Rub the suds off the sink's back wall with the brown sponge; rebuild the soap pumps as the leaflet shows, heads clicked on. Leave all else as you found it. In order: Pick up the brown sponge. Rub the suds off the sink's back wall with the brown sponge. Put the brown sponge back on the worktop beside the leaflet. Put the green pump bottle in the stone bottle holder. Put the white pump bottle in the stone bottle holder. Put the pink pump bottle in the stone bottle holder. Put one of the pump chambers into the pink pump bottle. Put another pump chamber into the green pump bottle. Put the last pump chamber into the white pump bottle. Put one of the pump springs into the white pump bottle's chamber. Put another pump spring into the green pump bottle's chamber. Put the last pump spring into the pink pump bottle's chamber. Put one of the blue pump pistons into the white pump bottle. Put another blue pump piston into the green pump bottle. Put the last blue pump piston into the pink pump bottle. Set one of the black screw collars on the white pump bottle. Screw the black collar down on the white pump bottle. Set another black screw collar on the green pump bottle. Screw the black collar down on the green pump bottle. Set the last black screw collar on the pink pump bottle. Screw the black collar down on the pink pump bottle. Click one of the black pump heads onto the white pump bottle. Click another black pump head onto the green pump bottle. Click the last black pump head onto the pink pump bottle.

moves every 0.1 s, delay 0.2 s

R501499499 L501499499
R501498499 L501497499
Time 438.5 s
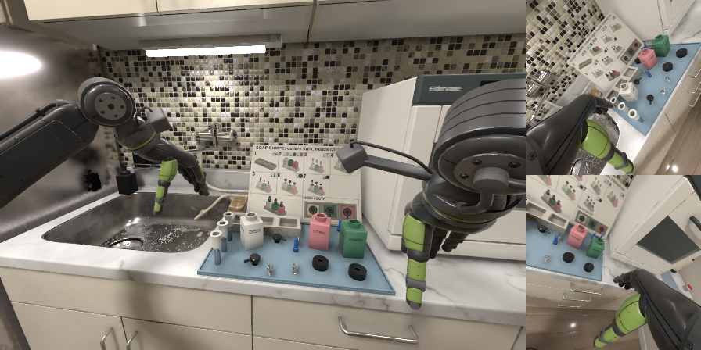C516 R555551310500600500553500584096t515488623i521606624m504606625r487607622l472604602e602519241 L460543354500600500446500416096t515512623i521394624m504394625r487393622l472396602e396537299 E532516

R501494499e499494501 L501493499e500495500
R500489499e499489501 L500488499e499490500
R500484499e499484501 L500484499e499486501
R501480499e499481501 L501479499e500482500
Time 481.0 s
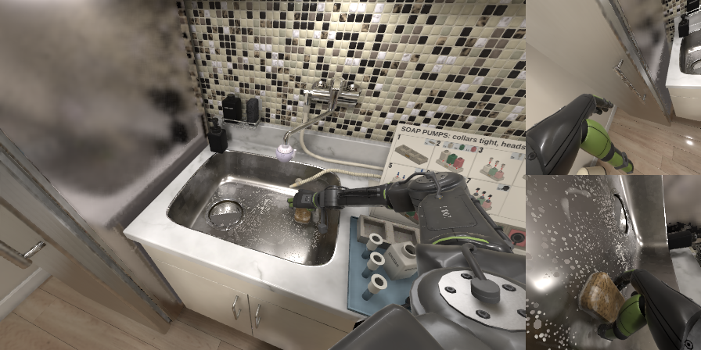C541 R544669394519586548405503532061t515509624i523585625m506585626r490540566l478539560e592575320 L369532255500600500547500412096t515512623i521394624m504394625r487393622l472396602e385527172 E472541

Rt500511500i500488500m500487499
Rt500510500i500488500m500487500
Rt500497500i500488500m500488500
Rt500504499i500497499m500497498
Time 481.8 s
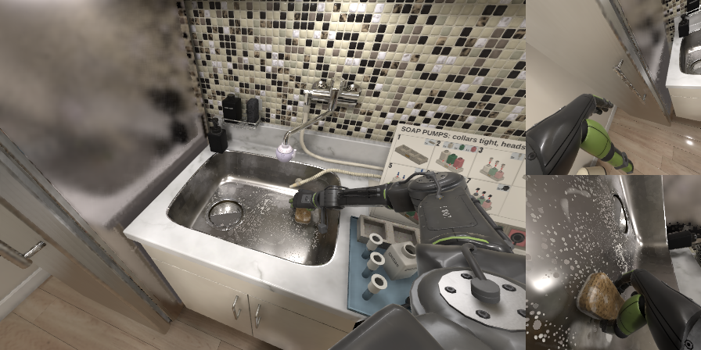C541 R544669394519586548405503532035t516521624i523571625m506571625r490540563l479540558e592575320 L369532255500600500547500412096t515512623i521394624m504394625r487393622l472396602e385527172 E472541

R501477502498501497500t500513498i499493499m500491498r500500497l500500498
R503470503496502493500t500506499i500496499m500494499r500500497l500500498e496465512
R506469503495504490500r500500497l500500498
R511475502493505487500t500509498i500495499m500493498l500501498
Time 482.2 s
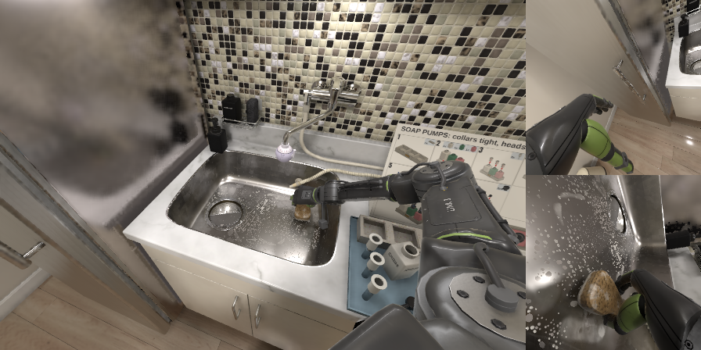C541 R545661395524586546406509533029t516524624i523568625m506568625r490540561l479540555e592565323 L369532255500600500547500412096t515512623i521394624m504394625r487393622l472396602e385527171 E472541

R513477504492505485500t500513498i499493499m500492498r500501497l500501498e488474509
R514478504491505484500t500515497m500491497l500501498e491485506
R513480503491504485500t500513498m499492498l500501498e492492505
R513480503491504485500t500514497i499493499m499491498r499501499e491497505
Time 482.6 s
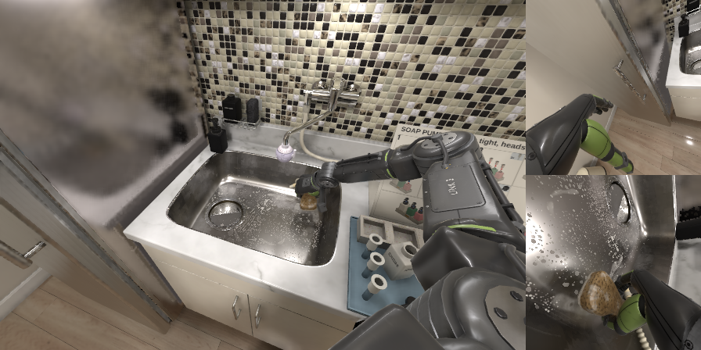C541 R552650396548582531414536537028t516524624i523567625m507567625r490541557l478541552e588555326 L369532255500600500547500412096t515512623i521394624m504394625r487393622l472396602e385527171 E472541

R512480504493504487500t501516496i499492498m499490497l500501499e491499505
R509485502494504489500t501519495i499490498m500489496r500502499e491500504
R506490501496503493500t500515496i500492498m500491497e494502503
R502495501499501497500t500508498i500496499m500494498e498503501
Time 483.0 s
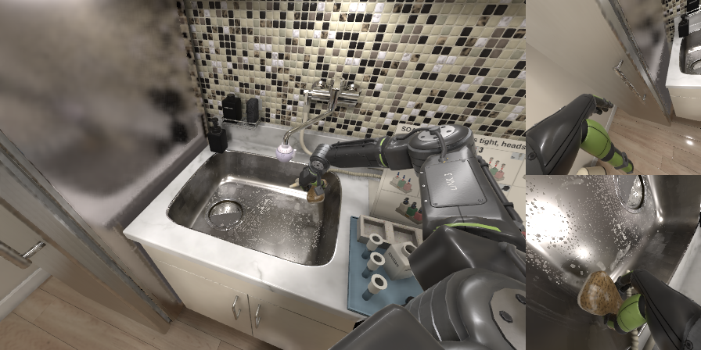C541 R557643397563575521424553537024t516526624i523565625m506565625r490542556l478542551e585554328 L369532255500600500547500412096t515512623i521394624m504394625r487393622l472396602e385527171 E472541

R501498500t499506499m500495499
hold
hold
Ri500496499
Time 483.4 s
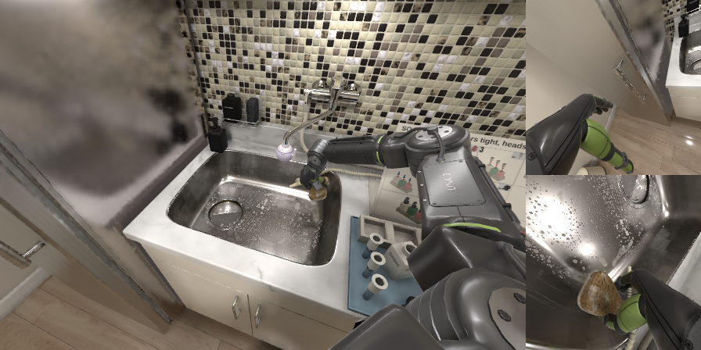C541 R558641397565574520426556537028t516523624i523565625m507566626r490543556l478542551e585554328 L369532255500600500547500412096t515512623i521394624m504394625r487393622l472396602e385526171 E472541

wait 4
Rt500511498
R501499499
hold
hold
hold
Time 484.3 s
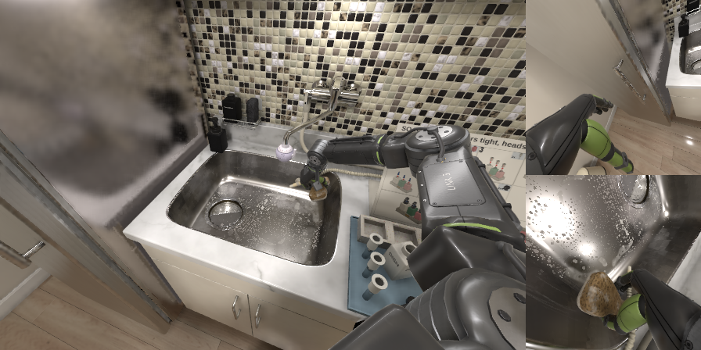C541 R558641397565574520426556537028t516522624i524565625m507566626r490543556l478542551e585554328 L369532255500600500547500412096t515512623i521394624m504394625r487393622l472396602e385526171 E472541

R506499504499502500500
R511499509499504500500
R512499511499505501500
R510501511499503501500
R500509513499497500500
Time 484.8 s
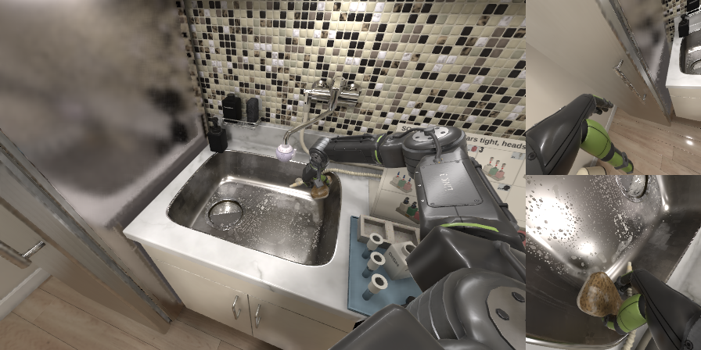C541 R562641400565574515427556540028t516522624i524565625m507566626r490543556l478542551e583555329 L369532255500600500547500412096t515512623i521394624m504394625r487393622l472396602e385526171 E472541

R489517514500492500500
R481521512501489500500
R482519509501490500500
R497504501501498500500
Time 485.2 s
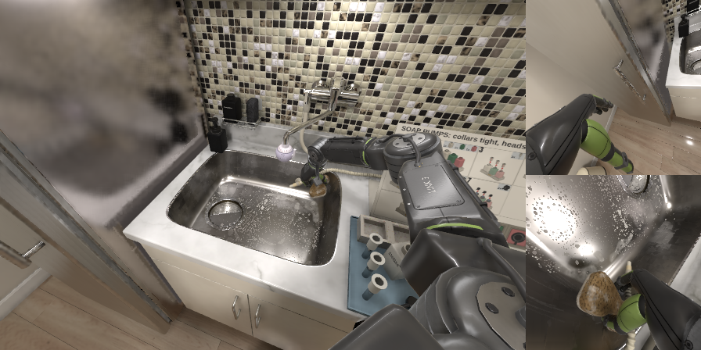C541 R557650406563575522423556531028t517522624i524565625m507565626r490543556l478542551e575561332 L369532255500600500547500412096t515512623i521394624m504394625r487393622l472396602e385526171 E472541

R514488493501506501500
R520479487501510501500t499513497i499495499e523482494
R518481486500510501500t500515497i499494499m499492497e519482494
R504498497501502500500t501517496i499493498m499491496
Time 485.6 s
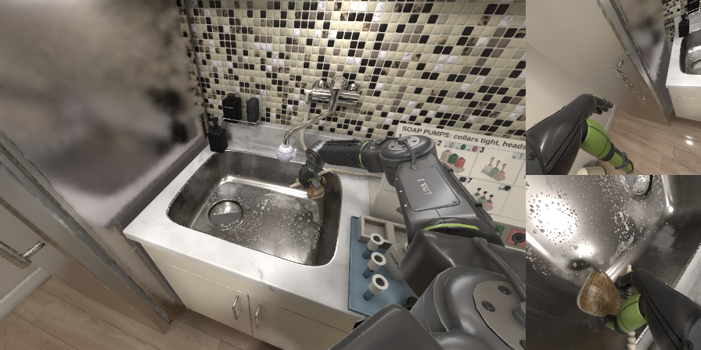C541 R561645403564575517426555538028t516523624i524566625m507566626r490543556l478542551e579559330 L369532255500600500547500412096t515512623i521394624m504394625r487393622l472396602e385527171 E472541

R489517508503494499500t500514497m499492497
R480525511503491499500t500511498i499495499m500494498
R481521508503491499500t500508499i500497500
R497507500501498501500
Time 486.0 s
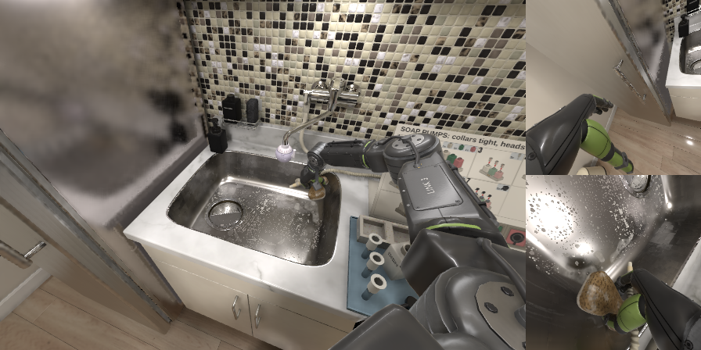C541 R556652406563574524423554534026t516524624i523565625m506565625r490543556l478542551e575562332 L369532255500600500547500412096t515512623i521394624m504394625r487393622l472396602e385527171 E472541

R515491493500506504500t499510498i500495499
R520484487499509506500t499512498
R517487486499508505500t500514497i499493498m499492497
R504501496501500502500t500516496i499492498m499491497
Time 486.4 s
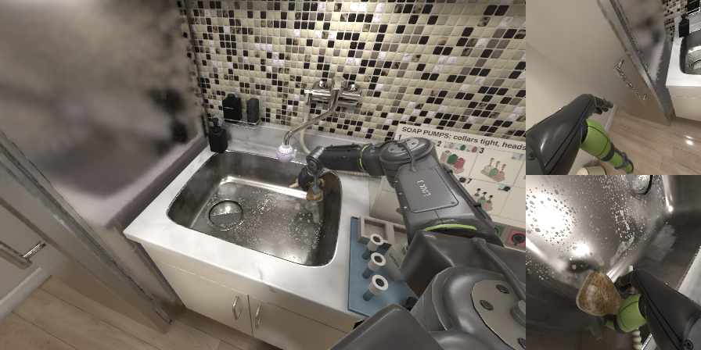C541 R560650403561577520423550539027t516523625i524566625m507566626r490543556l478542551e580561330 L369532255500600500547500412096t515512623i521394624m504394625r487393622l472396602e385527171 E472541

R491516507502492500500t500514497i499494498m500492497
R483522510503489499500t500510498i499496499m500494498
R483520507503490499500
R497509500502499502500e496502501
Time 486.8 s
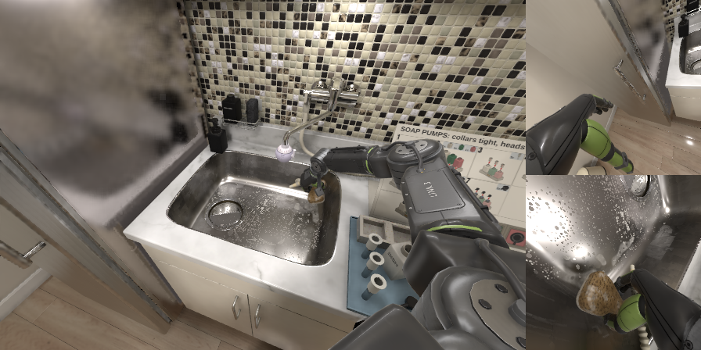C541 R556657405558576529419549533025t516524624i523565625m507564625r490543556l478542551e578564330 L369532255500600500547500412096t515512623i521394624m504394625r487393622l472396602e385527171 E472541

R512496494500508506500e511492497
R517489489500513507500t500511498i500495499e520490494
R514491489500512506500
R503502497502503502500t500513497i499494498m500493497
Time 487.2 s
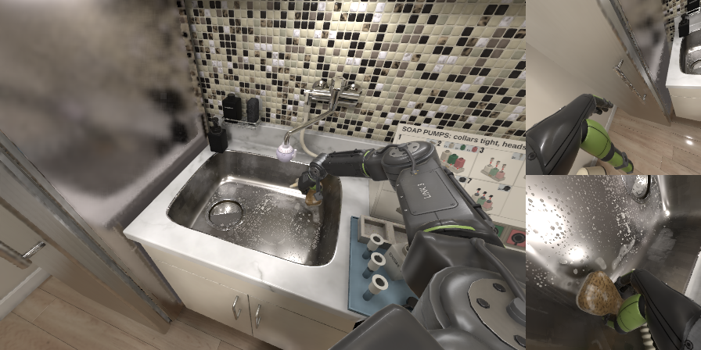C541 R559656403555580523420543542026t516524624i524565625m506565625r490543556l478542551e581563329 L369532255500600500547500412096t515512623i521394624m504394625r487393622l472396602e385527171 E472541

R491514506504494498500t500511498i499495499m500494498
R484520508505489496500t500510498
R483518506505489496500
R490510502503493498500
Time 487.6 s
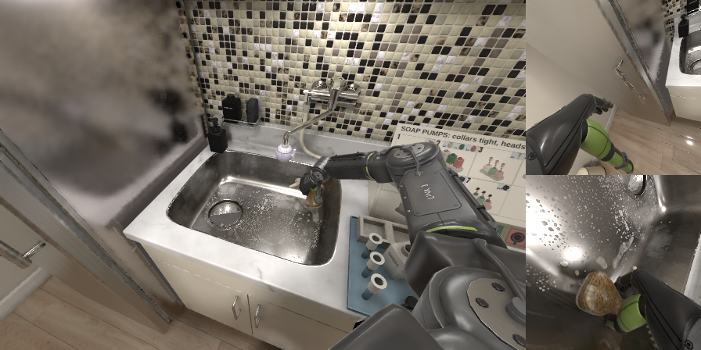C541 R555662405555577533418543537026t516524624i523565625m507565625r490543556l478542551e579566330 L369532255500600500547500412096t515512623i521394624m504394625r487393622l472396602e385527171 E472541

R497503500
hold
R501499499500500500500
hold
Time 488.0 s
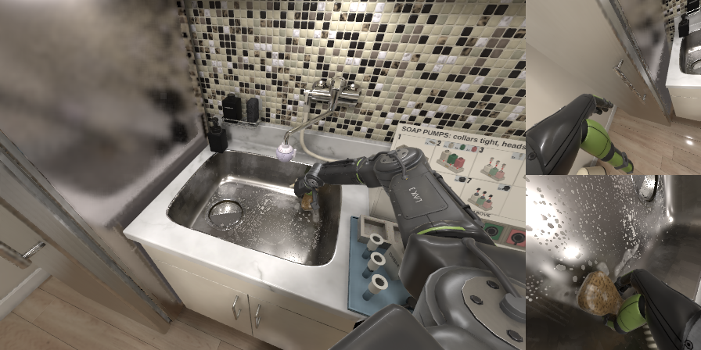C541 R553664406554576536417543535026t516524624i523565626m507565625r490543556l478542551e576568331 L369532255500600500547500412096t515512623i521394624m504394625r487393622l472396602e385527171 E472541

R502498499500501501500
R508496497499506504500
R514494495498511508500
R516493492498513509500t500511498
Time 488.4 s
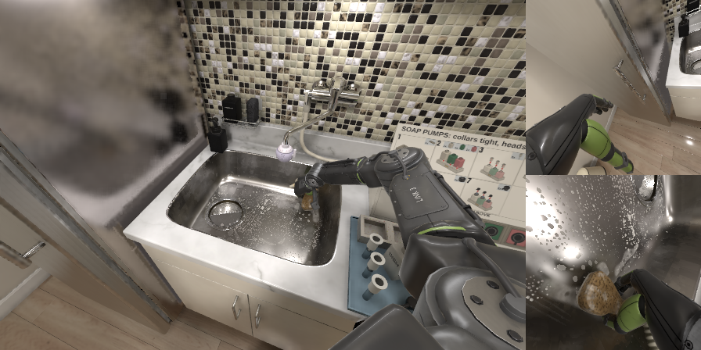C541 R555663405554577534417541538027t516524624i523565626m507565625r490543556l478542551e578567330 L369532255500600500547500412096t515512623i521394624m504394625r487393622l472396602e385527171 E472541

R514494491498512509500t500513497i499493498m499492497
R504498493498505505500t501515497
R494503495498499501500t501517496i499492498m499491497
R488505495499496499500t501514497
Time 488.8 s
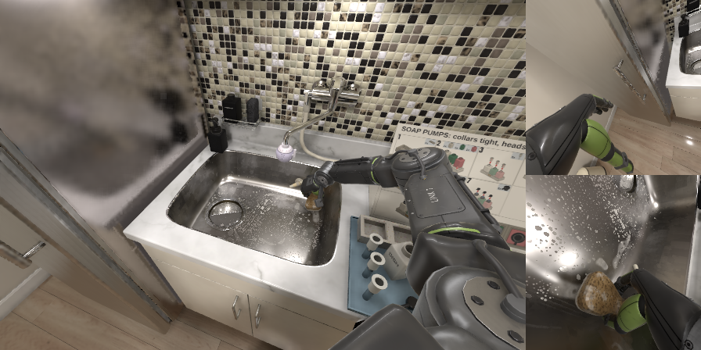C541 R559661402549584524419533548025t515525624i523565625m507565625r490543556l478542551e583566328 L369532255500600500547500412096t515512623i521394624m504394625r487393622l472396602e385527171 E472541

R487505496499495498500t500508498i500496499m500494498
R491505501500495498500
R496505507502494498500
R497505510503493497500
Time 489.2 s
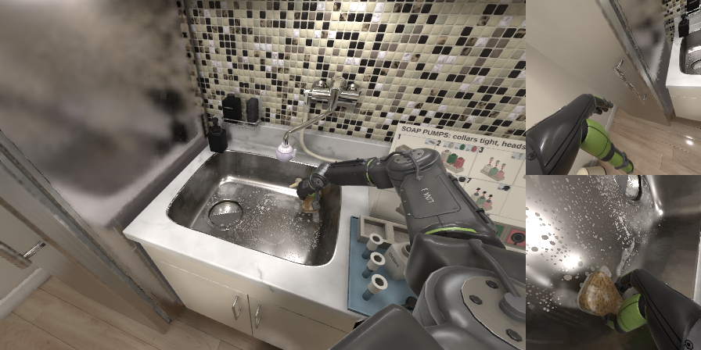C541 R554664401549583527417536542026t515523624i524564625m507565625r490543556l478542551e581567329 L369532255500600500547500412096t515512623i521394624m504394625r487393622l472396602e385527171 E472541

R499505509502494497500
R504503503501501501500t500511498e496502501
R511501496501509505500
R514500493500513507500t500512498i499495499
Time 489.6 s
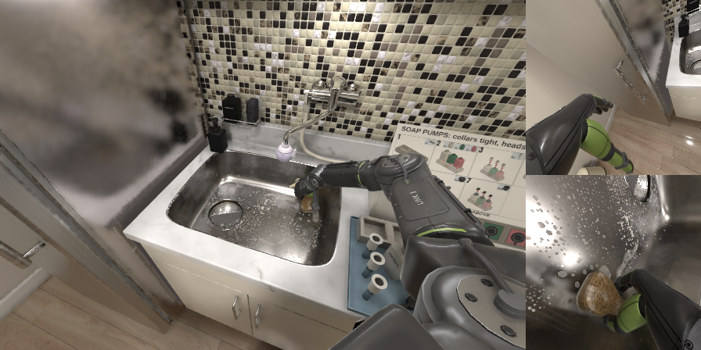C541 R554667404549581531415537539027t516523624i524565625m507565625r490543556l478542551e577570330 L369532255500600500547500412096t515512623i521394624m504394625r487393622l472396602e385527171 E472541

R513500493500512507500t500514498i499494499m499493498
R503500497499505506500t501516496i499493498m499492497
R493501503498497504500t501517496i499492498m499491497
R487502506498494503500t501517496i499491498m499490497
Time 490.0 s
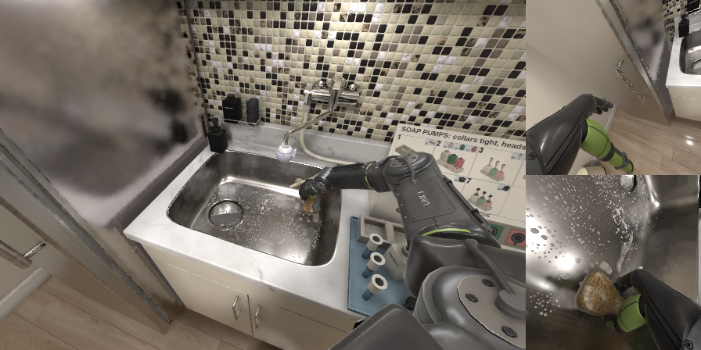C541 R557667402545586524419529550025t516525624i523565625m506565625r490543556l478542551e581569328 L369532255500600500547500412096t515512623i521394624m504394625r487393622l472396602e385527171 E472541

R487501504498494503500t500514497i499493498m500492498
R497500499500499503500t499508499i500497499m500496499
R510499494501505503500t499506499
R516499492501507503500t499506499m500496499r499500501l501499501
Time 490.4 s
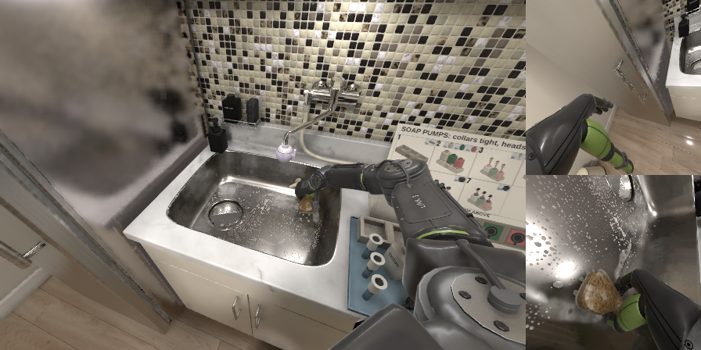C541 R552668404540588525414526544023t516525624i523564625m506563625r490543556l478542551e579573328 L369532255500600500547500412096t515512623i521394624m504394625r487393622l472396602e385527171 E472541

R514499493501506502500t500507499i500497500r500499502l501499502
R503499498500501501500i499496499r500499503
R493500504499496499500t500510498
R487500507499493497500t500508499
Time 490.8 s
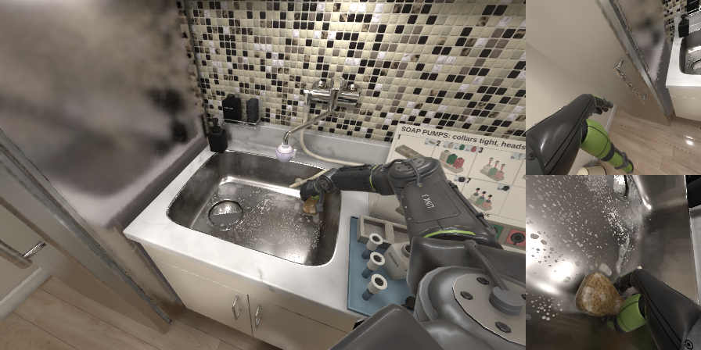C541 R556668402539589523416524549028t515522625i524565626m507565626r490542558l479541553e583571327 L369532255500600500547500412096t515512623i521394624m504394625r487393622l472396602e385527172 E472541

R485499506499493497500i500497499m499495498l500500501
R487498497499496499500r500500501e493498505
R490498486i500496499e502487503
R488496473t500511498m500494498e510479500
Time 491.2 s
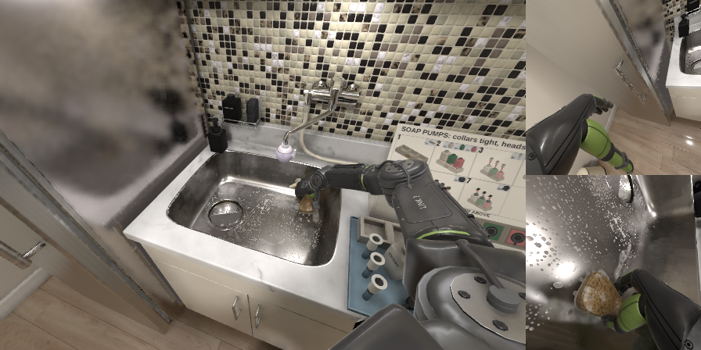C541 R550668403540588525414527542030t515521625i524566625m506565626r490542559l478541554e578572328 L369532255500600500547500412096t515512623i521394624m504394625r487393622l472396602e385527171 E472541

R483494461i499495499r500500499e515481498
R480494455499500500500t500513498i499494499m500493498l500500499e518487494
R480492455500500500500t500514497m499492497r500501498l500500498e518495492
R489479468503501501500t501516496i499493498m499491497r500501498
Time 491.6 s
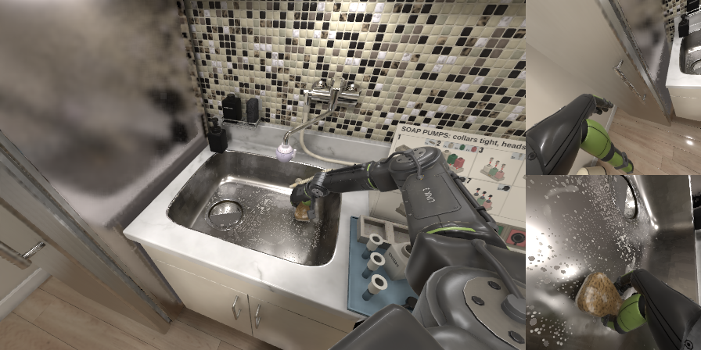C541 R544666388540588525413527542029t515521625i524565626m507566626r490542559l478541554e585565327 L369532255500600500547500412096t515512623i521394624m504394625r487393622l472396602e385527171 E472541

R500465483507502501500r499501498l500501498
R511457498509503501500t500515497i499493498
R517455509510503501500t500516497i499493498m500491497
R520455513510503501500t500516496i499492498r500500499
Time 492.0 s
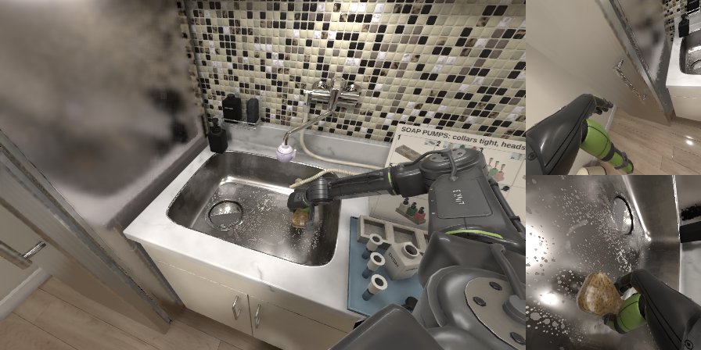C541 R543653380540586533414522547025t516525624i523564625m506564626r490543557l478542551e597561320 L369532255500600500547500412096t515512623i521394624m504394625r487393622l472396602e385527171 E472541

R520456513510503501500t500513497i500494498m500493497
R522456513510503501500t500507499i500497500m500496499
R525458511510503501500t500505499i500498500r500500501l501499501
R534469505508502500500r500499502l501499502
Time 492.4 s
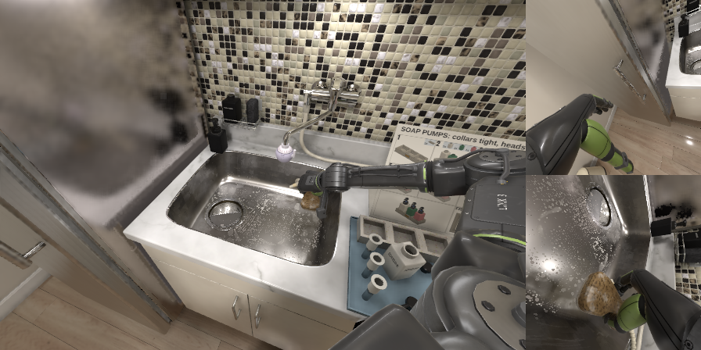C541 R553631387540580545417511554026t516524625i524565626m507565626r490543556l478542551e607556311 L369532255500600500547500412096t515512623i521394624m504394625r487393622l472396602e385527171 E472541

R543481498505501500500r500499503l501499503
R547492493
R546499491501501500500r500500502
R536502492
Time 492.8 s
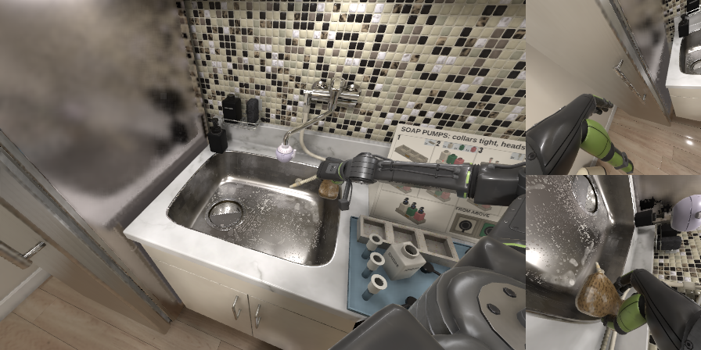C541 R569624387540577550417507556029t515521625i524566626m507565627r490542559l479541554e617554298 L369532255500600500547500412096t515512623i521394624m504394625r487393622l472396602e385527172 E472541

R523501494e507501484
R511500497e503502491
Re501502497
hold
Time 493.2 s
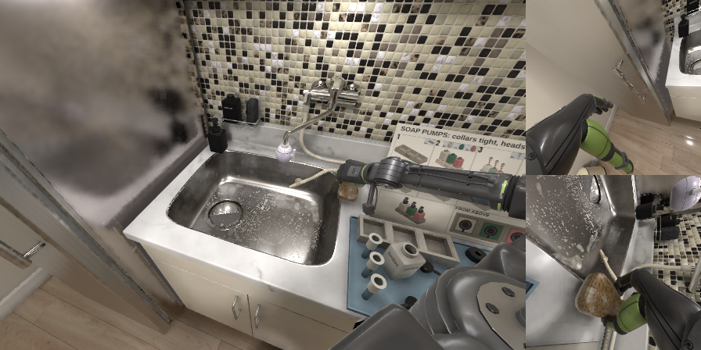C541 R580624384541577550418507556030t515521625i524566626m507565627r490542560l479541554e621553291 L369532255500600500547500412096t515512623i521394624m504394625r487393622l472396602e385527172 E472541

hold
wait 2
R499499500
hold
R499499500
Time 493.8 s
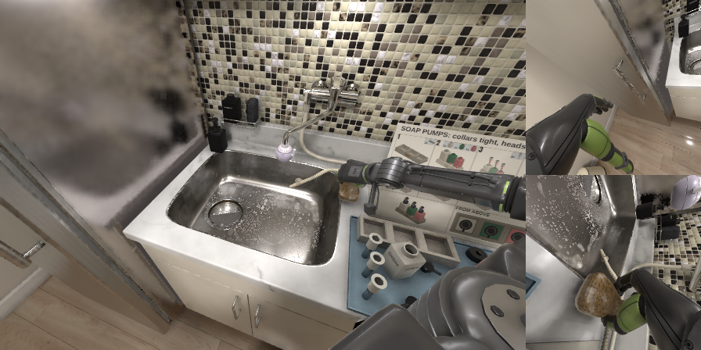C541 R580624384541577550418507557030t515521625i524566626m507565627r490542560l479541554e621554291 L369532255500600500547500412096t515512623i521394624m504394625r487393622l472396602e385526172 E472541

hold
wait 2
R504504499
R507509498
R509510497
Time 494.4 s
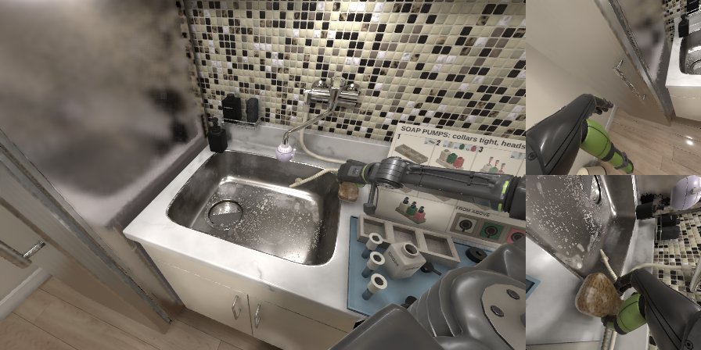C541 R581625384541577550418507556030t515521625i524566626m507565627r490542560l479541554e621554291 L369532255500600500547500412096t515512623i521394624m504394625r487393622l472396602e385526172 E472541

R509510497
R506506498t500503500i500503500m500502499r500499501l500499501
R501501499t499489501i500517501m500517500r500498503l500500502
Rt499481500i500525500m500525499r500499505l500500503
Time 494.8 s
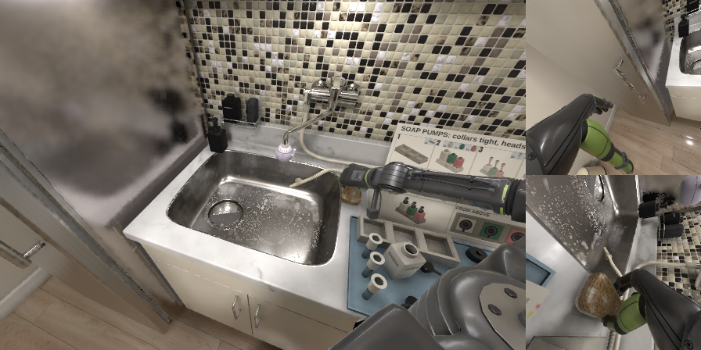C541 R584629384541577550418507557030t516521625i524566626m507566627r490542560l479541554e621554290 L369532255500600500547500412096t515512623i521394624m504394625r487393622l472396602e385526172 E472541

Rt500483499i499522498m499522498r500500505l500500503
Rt500488498m499514498r500500502
R500498500t500496499i500504499m500504499r500500501
R499491500l500500501
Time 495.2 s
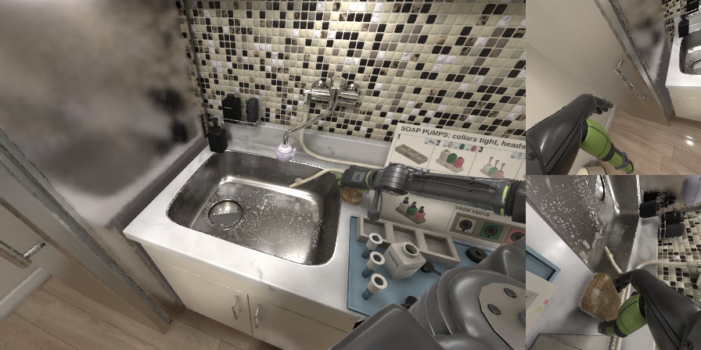C541 R584629383541577550418507557075t515502625i524592626m506592626r490540565l478540558e621554290 L369532255500600500547500412096t515512623i521394624m504394625r487393622l472396602e385526172 E472541

R497482499t500501500m500498500
R486471498
R474464495l501499501
R466464487499500501500
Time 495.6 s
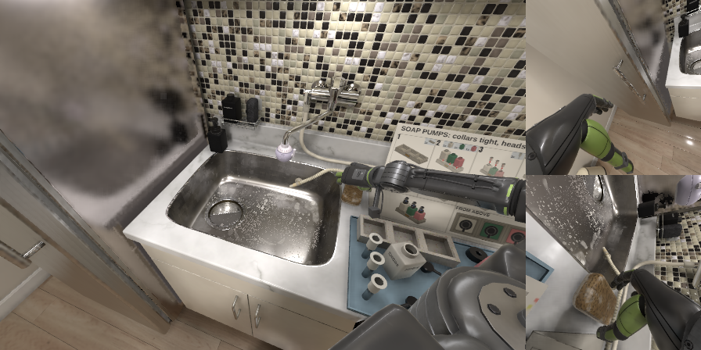C541 R581622383541577550418507556079t515500624i524594625m506594625r490540566l478540559e621553289 L369532255500600500547500412096t515512623i521394624m504394625r487393622l472396602e385526172 E472541

R465466479498500503500
R470467472496502507500
R477469467493503511500e505504484
R483472465490503514500
